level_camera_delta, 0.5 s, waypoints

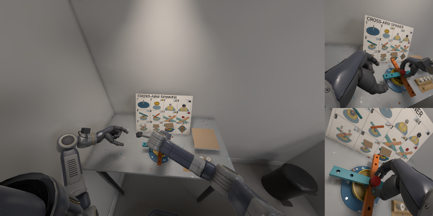R -6 615 372, 0 100 0, 30 0 95, 34, tips 16 21 125, 24 71 125, 6 70 124, -10 42 58, -22 41 53. L -213 517 347, 81 59 -5, -7 0 -100, 41, tips 15 -8 125, 15 -85 126, 6 -43 74, -10 -41 66, -21 -39 60. Base. Camera 710, 0 65 76, 100 0 0

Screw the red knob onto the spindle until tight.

R500500500500386500499t499501500i500500500m500502501r500499505l501499506 L500500500500500500500t500500500i500500500m500500500r500500500l500500500 B500500500
